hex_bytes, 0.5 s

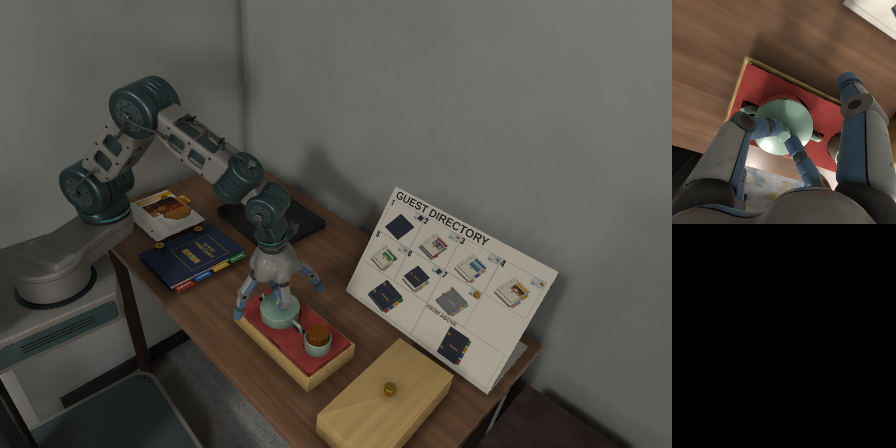R -72 775 767, 9 100 2, 41 -1 -91, 11, tips 0 -15 156, 97 0 156, 0 14 156, -97 0 156. Base. Camera 1651, 4 59 81, 100 -7 0

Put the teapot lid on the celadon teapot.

801802806800800800E658006F48888008008008009AB90E800800800800800800
